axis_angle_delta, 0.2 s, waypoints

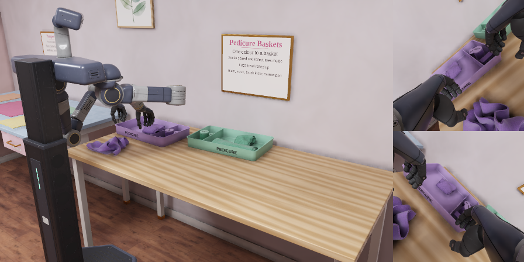R 455 -13 148, -1 4 -100, 98 20 0, 36, tips 15 21 125, 21 72 125, 4 73 125, -13 73 121, -28 75 109. L 442 168 149, 0 -3 -100, -99 15 0, 36, tips 15 -21 124, 21 -72 125, 4 -72 125, -12 -73 122, -28 -74 109. Base. Camera -862 -1397 751, 75 58 -32, 60 -80 -2

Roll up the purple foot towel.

right position: 0.0 0.0 0.0; rotation: -0.92 -0.36 0.19 0.1; gripper: 3.6; thumb: 0.0 0.0 0.0; index: 0.0 0.0 0.0; middle: 0.0 0.0 0.0; ring: 0.0 0.0 0.0; little: 0.0 0.0 0.0
left position: 0.0 0.0 0.0; rotation: -0.72 0.18 0.68 0.7; gripper: 3.5; thumb: 0.0 0.0 0.0; index: 0.0 0.0 0.0; middle: 0.0 0.0 0.0; little: 0.0 0.0 0.0
base: -4.8 2.5 -0.1
